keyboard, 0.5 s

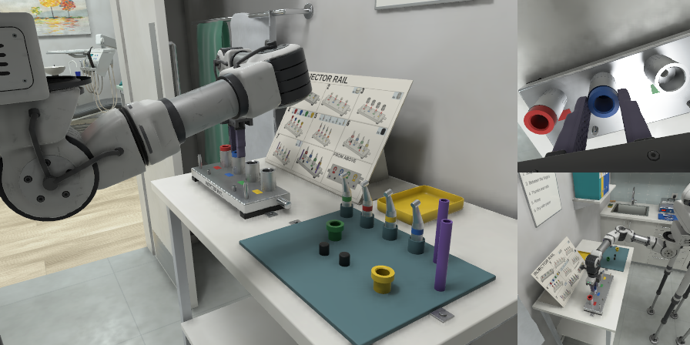R -67 282 1022, 0 100 0, 41 0 -91, 32. Base. Camera 370, -1 32 95, 100 5 0

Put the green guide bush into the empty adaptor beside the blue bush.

> d1 r5 s1 z14
